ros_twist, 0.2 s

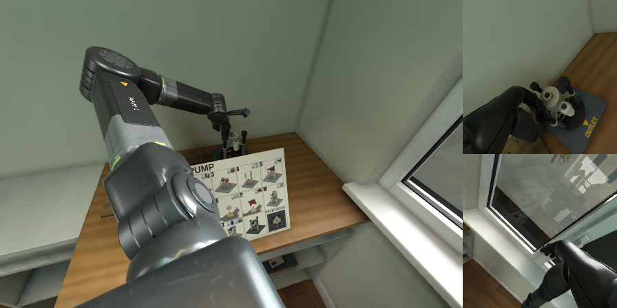R 441 -210 1309, 0 0 -100, 100 0 0, 96, tips 15 -12 123, 21 106 124, 4 106 125, -13 107 122, -28 104 102. L 278 695 1007, 0 0 -100, -47 -88 0, 18, tips 15 -31 124, 24 -64 125, 5 -63 125, -9 -40 59, -21 -40 54. Base. Head 65 41. Camera 26 79 1483, 32 69 -65, 91 -42 0

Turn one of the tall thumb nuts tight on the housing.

right_twist: {linear: {x: -0.001, y: 0.002, z: 0.001}, angular: {x: 0.00, y: 0.00, z: 0.00}}
right_gripper: {position: 0.096}
right_thumb: {thumb_x: 0.000, thumb_y: 0.000, thumb_z: 0.000}
right_index: {index_x: 0.000, index_y: 0.000, index_z: 0.000}
right_middle: {middle_x: 0.000, middle_y: 0.000, middle_z: 0.000}
right_ring: {ring_x: 0.000, ring_y: 0.000, ring_z: 0.000}
right_little: {little_x: 0.000, little_y: 0.000, little_z: 0.000}
left_twist: {linear: {x: -0.001, y: 0.000, z: -0.005}, angular: {x: -0.01, y: 0.01, z: -1.04}}
left_gripper: {position: 0.003}
left_thumb: {thumb_x: 0.001, thumb_y: -0.019, thumb_z: -0.009}
left_index: {index_x: -0.004, index_y: 0.007, index_z: -0.005}
left_middle: {middle_x: 0.000, middle_y: 0.009, middle_z: -0.001}
left_ring: {ring_x: -0.004, ring_y: -0.005, ring_z: -0.008}
left_little: {little_x: -0.002, little_y: -0.004, little_z: -0.006}
cmd_vel: {linear: {x: 0.000, y: 0.000}, angular: {z: 0.00}}
head: {pan: 0.00, tilt: 0.00}
